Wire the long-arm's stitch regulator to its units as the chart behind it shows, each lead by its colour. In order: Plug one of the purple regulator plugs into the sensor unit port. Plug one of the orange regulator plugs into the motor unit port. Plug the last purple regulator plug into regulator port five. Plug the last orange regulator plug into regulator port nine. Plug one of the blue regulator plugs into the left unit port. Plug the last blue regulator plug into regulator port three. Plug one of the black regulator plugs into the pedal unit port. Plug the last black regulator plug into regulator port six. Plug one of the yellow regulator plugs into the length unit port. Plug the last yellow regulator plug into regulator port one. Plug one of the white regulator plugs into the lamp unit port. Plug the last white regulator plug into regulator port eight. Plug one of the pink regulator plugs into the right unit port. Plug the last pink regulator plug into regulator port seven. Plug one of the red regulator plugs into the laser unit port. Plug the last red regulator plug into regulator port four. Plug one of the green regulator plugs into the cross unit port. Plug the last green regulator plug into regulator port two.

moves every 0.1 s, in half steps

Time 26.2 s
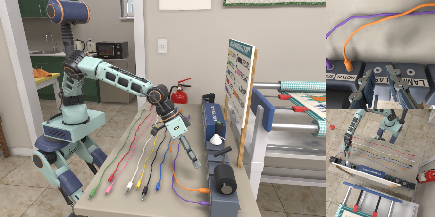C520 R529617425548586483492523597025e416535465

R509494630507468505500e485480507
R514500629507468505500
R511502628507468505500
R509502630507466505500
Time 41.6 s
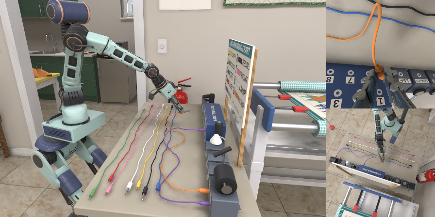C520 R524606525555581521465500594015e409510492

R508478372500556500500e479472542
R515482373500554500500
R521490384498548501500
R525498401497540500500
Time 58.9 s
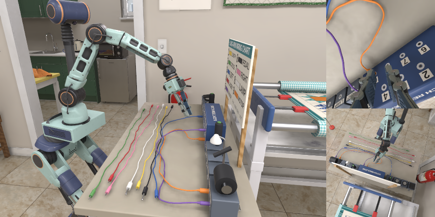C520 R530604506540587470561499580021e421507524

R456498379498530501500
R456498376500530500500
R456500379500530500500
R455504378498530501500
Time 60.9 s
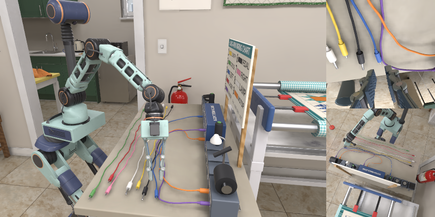C520 R493620405502586450600500505021e430522492

R499512496500500497500
R499526493502500493500
R499542493501500489500
R499548496499498487500
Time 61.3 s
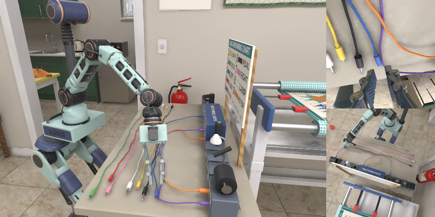C520 R493625404506587450600495504021e430523491

R499542498501498492500
R499528498
R500518500
R501512502
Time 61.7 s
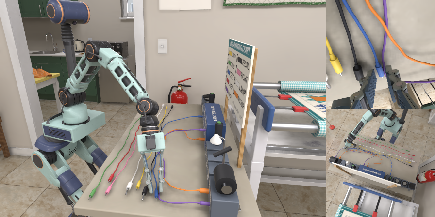C520 R493632404510586451599491505021e431525490

hold
R500502500
R500502500500500500479
hold
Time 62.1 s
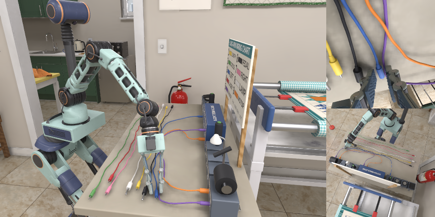C520 R493633404510586451599491505020e432525490

hold
hold
hold
hold
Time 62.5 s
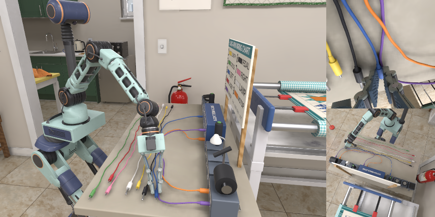C520 R493633404510586451599491505011e432525490

hold
hold
R498472501500498500500
R499444508500494500500
R506428540498482501500
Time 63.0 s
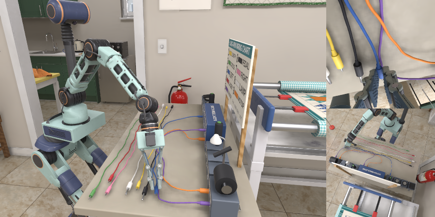C520 R493629404511586451599491507011e429522491

R512432575500470503500
R520442599498464501500
R522458608500464503500
R525470614498464504500
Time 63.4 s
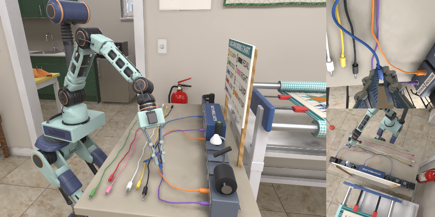C520 R496614424522586454594493532011e419510501

R526472618500462503500e456466538
R526476618500462503500e457472532
R526478615500462503500
R529480615500462503500
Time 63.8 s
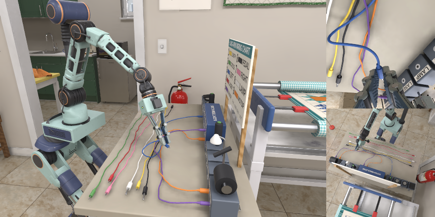C520 R502609450533586460582495558011e410504510

R529480615500462503500
R527484614500462503500
R530486617498460501500
R530490617498460501500
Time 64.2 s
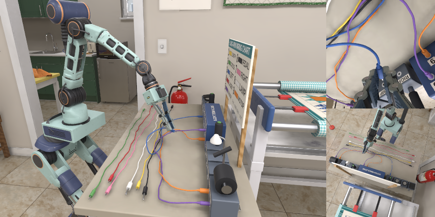C520 R508605475542586470561497579011e405501516

R533492617500460503500
R533496617500462503500
R537496616500460503500
R546498608500460503500
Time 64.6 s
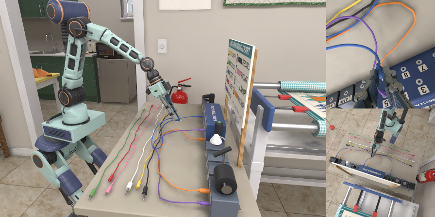C520 R515603501547586482536499593011e405500519

R560504591501462502500
R572516546500468500500
R579528506500476500500e569538451
R567528489502486499500
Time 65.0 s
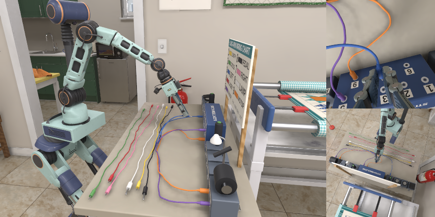C520 R528605513549587493514500599011e417506513

R546520489
R522508494
R507502496499500498500
hold
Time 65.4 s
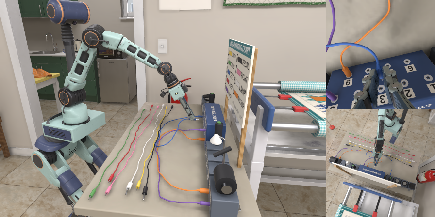C520 R536609511550587495510500600011e422510510

hold
hold
hold
R499500498
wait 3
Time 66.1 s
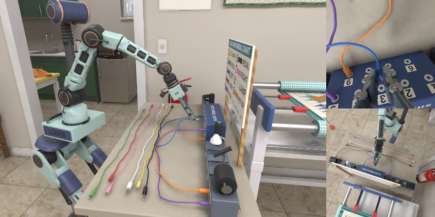C520 R536609511550587495510500600011e422510510

R509500492
R519500486
R527500485
R525498489
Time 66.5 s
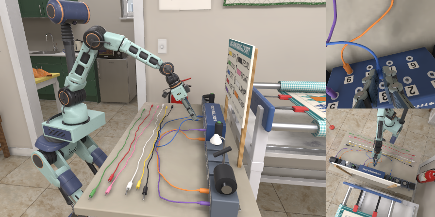C520 R540609509549587495510500600011e425512508

R520498493
R517500496
R514500498
R514500498
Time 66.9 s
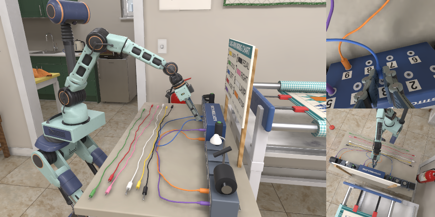C520 R544609508549587495510500600011e428514508

hold
hold
hold
R511498498
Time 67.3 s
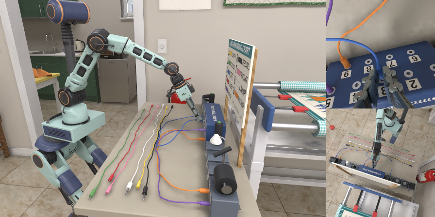C520 R544609508549587495510500600011e428514507

R521498497500500497500
R529496496
R530496495499500496500
R529496496
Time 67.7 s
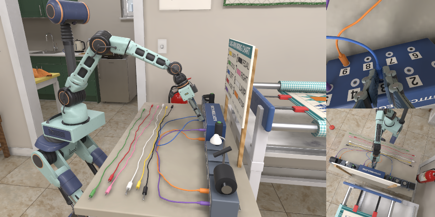C520 R547609507548588495510500600011e431517507

R520496499499500493500
hold
hold
R508498501500500494500
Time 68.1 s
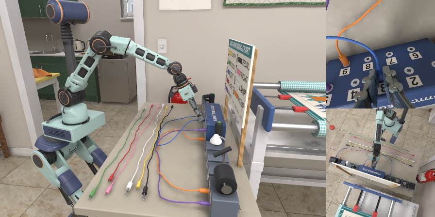C520 R547609507548588495510500599011e432517507

R498498501
R496500501500500497500
hold
hold
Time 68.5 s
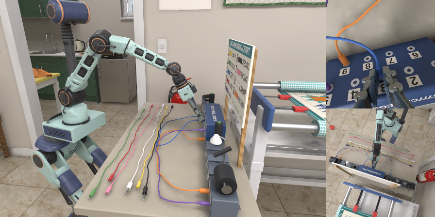C520 R547609507550587495510500599011e430516507

R497500503500498500510
hold
hold
hold
